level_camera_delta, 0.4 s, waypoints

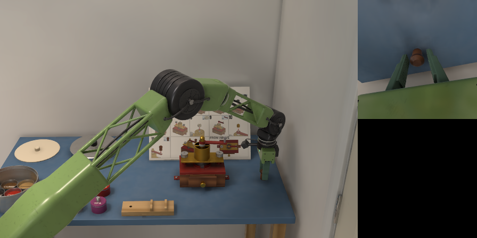R 320 987 1435, 0 100 0, 0 0 100, 43. Base. Camera 1002, 0 46 89, 100 1 0

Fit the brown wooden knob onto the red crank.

R500501500500500500461 B500500500
